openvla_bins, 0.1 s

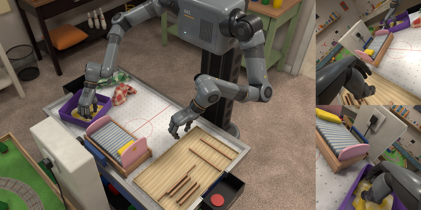R -331 43 1459, 5 72 69, -43 64 -64, 32, tips 17 23 124, 26 71 125, 6 71 125, -15 72 121. L 96 107 1218, 4 73 68, 96 -22 18, 30, tips 17 -24 123, 26 -70 124, 6 -70 124, -15 -70 121. Base. Camera 1070, -4 -72 -69

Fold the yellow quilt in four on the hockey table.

128 129 129 128 128 128 85 128 128 128 128 128 128 128 128 128 128 128 128 128 128 128 128 128 128 80 128 128 128 128 128 128 128 128 128 128 128 128 128 128 128
